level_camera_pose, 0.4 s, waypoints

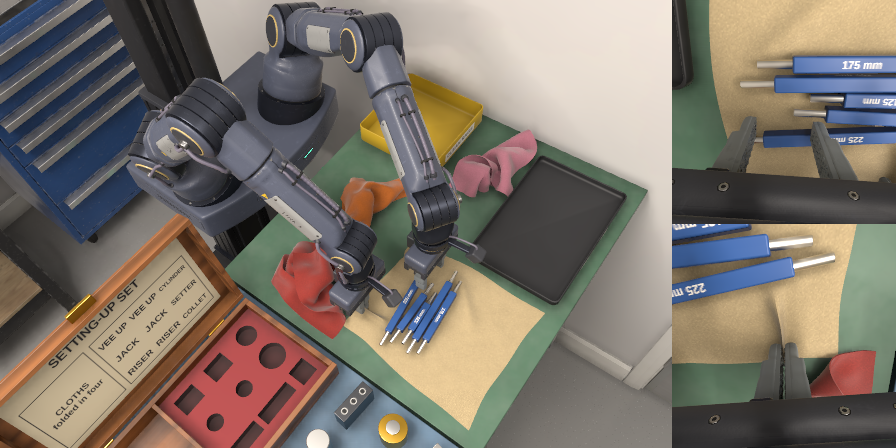R -63 1077 522, 0 100 0, -62 0 -78, 2. L 75 1062 580, 0 100 0, -62 0 -78, 50. Camera 1091, -9 83 55, 99 10 0
R484769381500600500438500422002 L519765395500600500438500422050

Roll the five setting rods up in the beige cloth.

R484770381500600500438500422000 L514765398500600500451500413050
